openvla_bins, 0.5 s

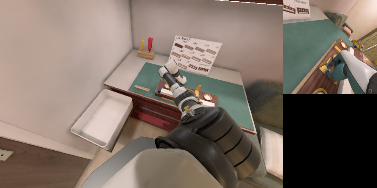R 313 -70 861, 0 61 79, 98 17 -13, 1, tips 14 34 125, 16 56 126, 6 44 72, -10 40 64, -22 39 58. Base. Head -38 52. Camera 711, 0 -61 -79

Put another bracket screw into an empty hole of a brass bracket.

128 128 128 128 128 128 16 129 127 128 127 133 128 128 128 129 128 128 129 128 128 129 128 128 128 128 128
